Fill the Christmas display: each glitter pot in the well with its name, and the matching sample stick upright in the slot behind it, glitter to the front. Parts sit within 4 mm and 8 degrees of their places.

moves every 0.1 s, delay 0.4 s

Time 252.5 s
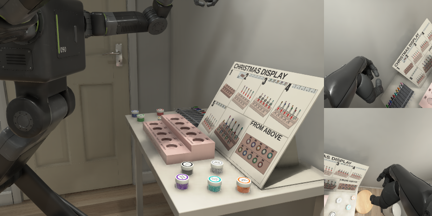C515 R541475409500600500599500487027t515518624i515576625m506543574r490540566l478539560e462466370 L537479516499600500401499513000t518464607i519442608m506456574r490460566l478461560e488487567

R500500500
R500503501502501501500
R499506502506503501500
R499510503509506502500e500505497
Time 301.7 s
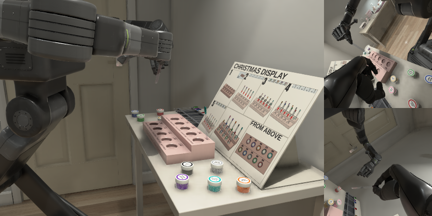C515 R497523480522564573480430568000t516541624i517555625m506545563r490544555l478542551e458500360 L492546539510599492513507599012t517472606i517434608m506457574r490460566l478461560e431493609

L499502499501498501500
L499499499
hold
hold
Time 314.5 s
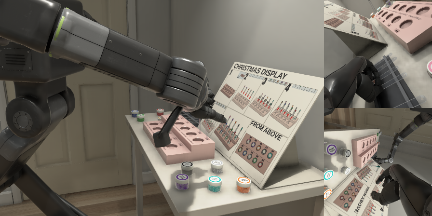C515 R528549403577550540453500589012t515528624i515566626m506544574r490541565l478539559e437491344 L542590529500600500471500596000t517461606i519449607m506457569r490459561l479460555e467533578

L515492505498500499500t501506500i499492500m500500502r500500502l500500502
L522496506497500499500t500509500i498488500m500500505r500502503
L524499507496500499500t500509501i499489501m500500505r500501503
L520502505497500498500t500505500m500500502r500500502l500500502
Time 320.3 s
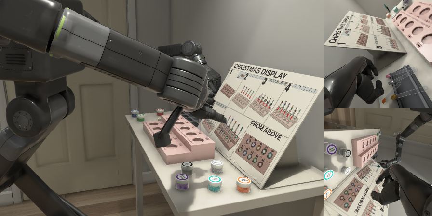C515 R529549403577550540453500589012t515528624i515566626m506544574r490541565l478539559e437491344 L546569527512599503455503589004t517467606i518439608m506457574r490460566l478461560e465528584

L497520501498497508500
L497515500
L498508500500499501500
L498503500
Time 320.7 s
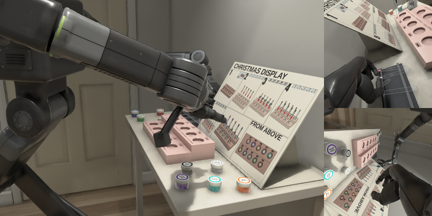C515 R529549403577550540453500589012t515528624i515566626m506544574r490541565l478539559e437491344 L544581529487599496447496585005t517467606i518439608m506457574r490460566l478461560e468531579

hold
hold
L499502501
L498506501
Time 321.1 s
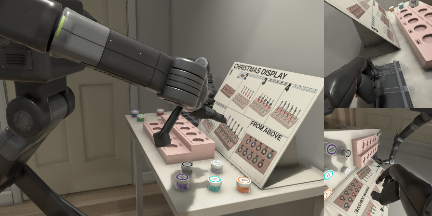C515 R529549403577550540453500589012t515528624i515566626m506544574r490541565l478539559e437491344 L544586529482598494445495584005t517467606i518439608m506457574r490460566l478461560e468533577

L498508500
L498507500
hold
hold
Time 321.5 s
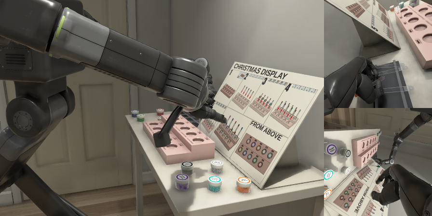C515 R529549403577550540453500589012t515528624i515566626m506544574r490541565l478539559e437491344 L543587529482598495445495584005t517467606i518439608m506457574r490460566l478461560e468533577

L499499500
Lt500495500i500505500
hold
hold
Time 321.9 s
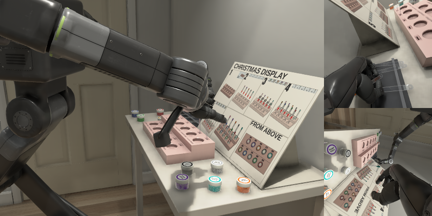C515 R529549403577550540453500589012t515528624i515566626m506544574r490541565l478539559e437491344 L543590529482598494445495583005t517467606i518439608m506457574r490460566l478461560e468534577

Li501505500
Lt500501499i500502498m500500499l501500499
Lt500499498i501504497m500500497r500500497l501500497
L499499500500501500500
L498497500501503498500t501496498i501504499m500500497r500500497
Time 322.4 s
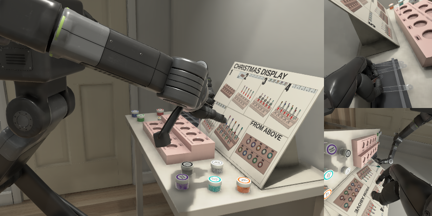C515 R529549403577550540453500588012t515528624i515566626m506544574r490541565l478539559e437491344 L543590529482598495445495584000t517464607i518442608m506457574r490460566l478461560e468534577

L496495499501507495500m500500497r500500497l500500497
L494493499501511493500m500500497
L491492499501513492500m500500497r500500497
L487493498501513492500m500500497r500499497l501499498
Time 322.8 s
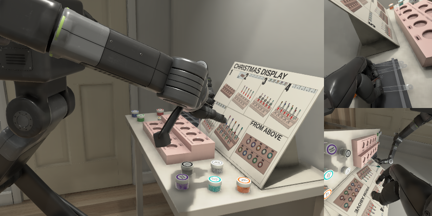C515 R529549403577550540453500589012t515528624i515566626m506544574r490541565l478539559e437491344 L543590529482598495446495584000t518465606i519444607m506457572r490460563l479461557e468534577

L482496497501512493500
L479498496500510494500t500497499m500500497l500499498
L477500496500507496500
L478501495500504497500m500499498r500499499l500499499e487497513
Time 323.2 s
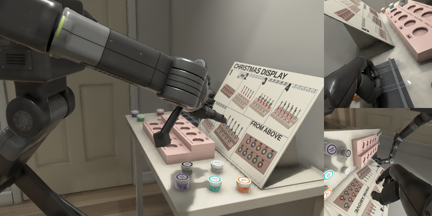C515 R529549403577550540453500588012t515528624i515566626m506544574r490541565l478539559e437491344 L540588528492600499459498591000t518465606i519444608m506457568r490460560l479461555e465533580

L480503495
L482504495
L486504497
L492504498
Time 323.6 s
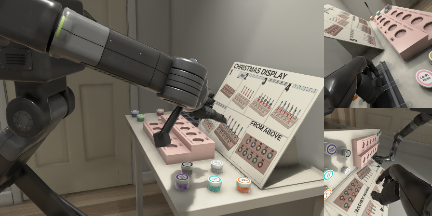C515 R528549403577550540453500588012t515528624i515566626m506544574r490541565l478539559e437491344 L533587527499600500471500596000t518465606i519444608m506457565r490459558l479460553e459533585

L496504500
L498503500
hold
L500500500
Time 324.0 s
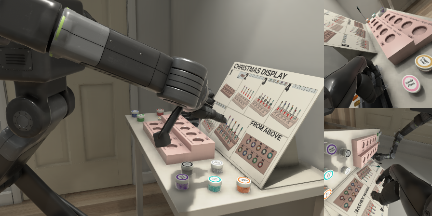C515 R529549403577550540453500588012t515528624i515566626m506544574r490541565l478539559e437491344 L526589525500600500472500596000t518465606i519444608m506456564r490458558l479459552e456533588

hold
hold
hold
L499498499500502500500
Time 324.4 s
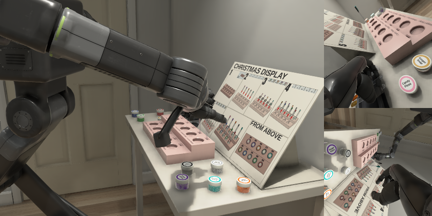C515 R529549403577550540453500588012t515528624i515566626m506544574r490541565l478539559e437491344 L526590525500600500472500596000t518465606i519444608m506456564r490458558l479459552e456533587

L500498499500505500500
L500498499500506500500
L499499499500505500500
L499500500
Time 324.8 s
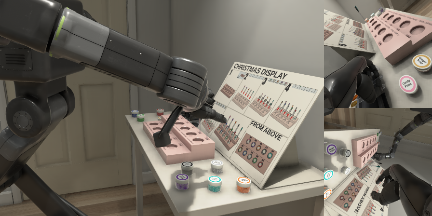C515 R528549403577550540453500588012t515528624i515566626m506544574r490541565l478539559e437491344 L526590525500600500472500596000t518465606i519444608m506456564r490458558l479459552e456533587

Li500503498
Lt500499500i500501500
Lt500501500i500499500
Lt500502500i500498500
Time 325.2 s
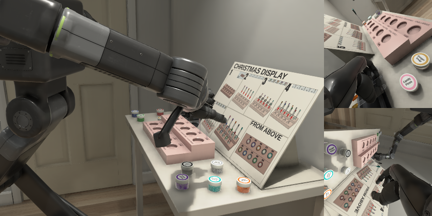C515 R529549403577550540453500589012t515528624i515566626m506544574r490541565l478539559e437491344 L526590524500600500479500598000t518465606i519444608m506456564r490458558l479459552e457534586

Lt500503500i500497500
Lt500504500i500496500
Lt500501500
hold
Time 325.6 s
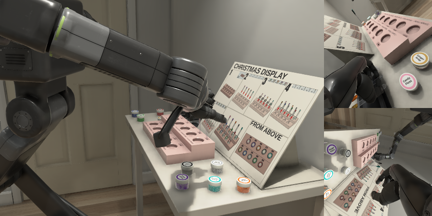C515 R529549403577550540453500589012t515528624i515566626m506544574r490541565l478539559e437491344 L526590524500600500479500598000t518465606i519444609m506456564r490458558l479459552e457534586

Li499498500m500501503r500500502l500501502
Lm500500506r500501504
Lm500501507l500502505
Li500500499m500500506r500500504
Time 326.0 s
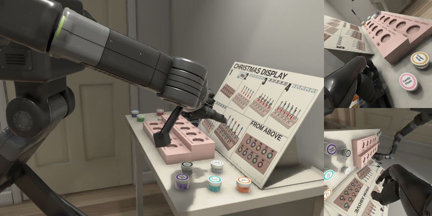C515 R529549403577550540453500589012t515528624i515566626m506544574r490541565l478539559e437491344 L526591524500600500479500598005t518468606i519440608m506456564r490458558l479459552e457534586

Lm500500502r500500503l500501504
Lm500500502
L499498500m500500502r500500502
L499496500l501500501
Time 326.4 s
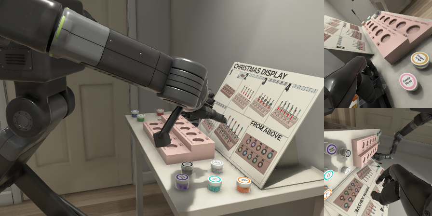C515 R529549403577550540453500589012t515528624i515566626m506544574r490541565l478539559e437491344 L526591524500600500479500598005t518467606i518438608m506456569r490459561l479460555e457534586

L502493501r500500502
L506490502499499501500r500501501
L512491505499498503500
L520493507499496506500
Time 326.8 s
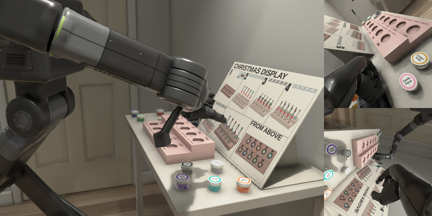C515 R529549403577550540453500588012t515528624i515566626m506544574r490541565l478539559e437491344 L526590524500600500479500598005t518467606i518439608m506457573r490459564l478461558e457534586

L526496509498495507500
L528497510498495506500
L526499510499496505500
L522500508499498503500
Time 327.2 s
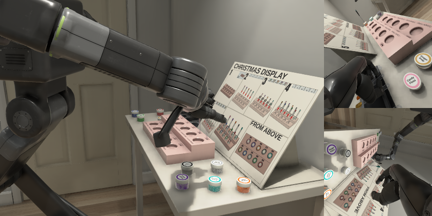C515 R528549403577550540453500589012t515528624i515566626m506544574r490541565l478539559e437491344 L529587526497600499477500597005t518467606i518439608m506457574r490460566l479461559e461533584

L516502505500499501500
L510501503
L505501502
L502500502500500500500
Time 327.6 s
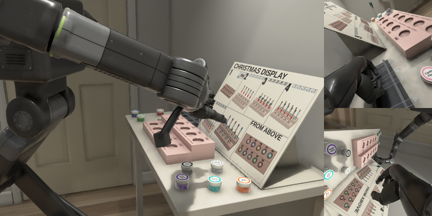C515 R529549403577550540453500589012t515528624i515566626m506544574r490541565l478539559e437491344 L540587530488599496471500596005t518467606i518439608m506457574r490460566l479461559e470533576

hold
hold
hold
L493500499t500499500i500501500
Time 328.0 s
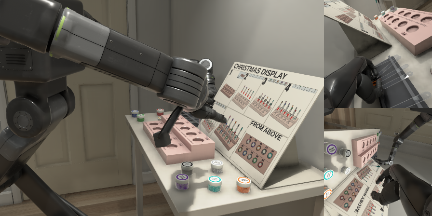C515 R529549403577550540453500589012t515528624i515566626m506544574r490541565l478539559e437491344 L544588531488599496470500596005t518467606i518439608m506457574r490460566l479461559e472532573

L488500499t500497499i500503499m500500498r500500498l500500499
L490500499t500499500i500501500m500500501r499500500l500500501
L495499500t500497499i500502499m500500499r500500499l500500499
Lt500500501i500500501m500500501r500500501l500500501
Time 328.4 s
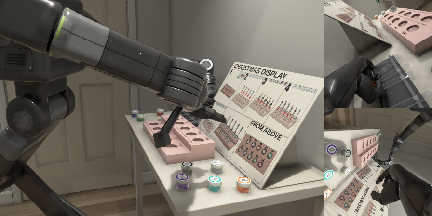C515 R529549403577550540453500589012t515528624i515566626m506544574r490541565l478539559e437491344 L544588531488599496471500596005t518467606i518439608m506457574r490460566l479461559e472532574

Lt500499500i500502500
Lt500498499i501503499m500500497r500499498l500499498
L499500500t500501500i500499500m500500501r500500501l500500501
L499503500500501500500i500499501r500500501l500500501
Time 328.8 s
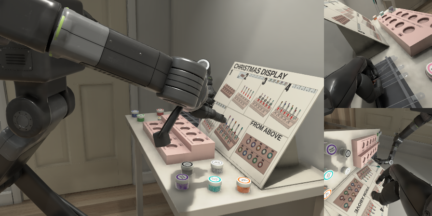C515 R528549403577550540453500588012t515528624i515566626m506544574r490541565l478539559e437491344 L541588530488599496470500596002t518465606i518440607m507457573r490460565l479461559e470533575

L499506500i499498501
L499505500
L499503501
hold
hold
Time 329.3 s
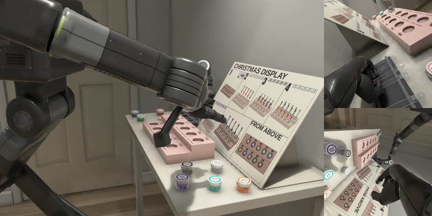C515 R528549403577550540453500588012t515528624i515566626m506544574r490541565l478539559e437491344 L541590530487599496471500596002t518465606i518440608m507457574r490460566l479461560e470533575

Lt499497500i500502500
Lt500495500i501505500
hold
Li500504500
Lt500503500i500504501
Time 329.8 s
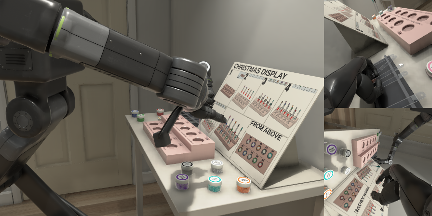C515 R528549403577550540453500589012t515528624i515566626m506544574r490541565l478539559e437491344 L541590530488599496471500596002t518466606i518440607m507457574r490460566l479461560e470534574

Li500504501
Lt500500499i500501500l500500499
Lt500495498i500502499m500500497r500500497l500500498
Ll501500497
